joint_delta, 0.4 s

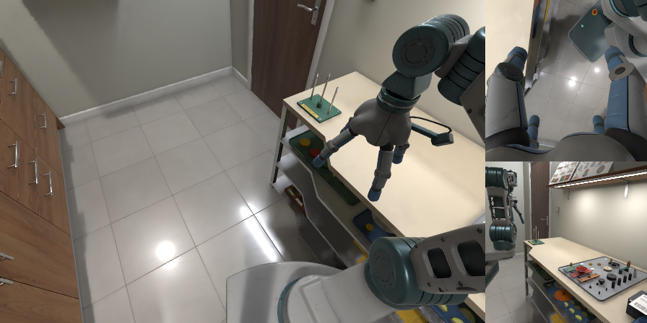R joints 73 -70 -17 107 -36 90 -57, 340 -126 311, 0 0 -100, 0 100 0, 160, tips 0 -93 158, 93 0 158, 0 93 158, -93 0 158. Torso joints 583. Base. Head -3 52. Camera 16 160 729, 62 -3 -78, -5 -100 0

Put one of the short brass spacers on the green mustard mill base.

R502501500500499500498500 B552495376 E500500
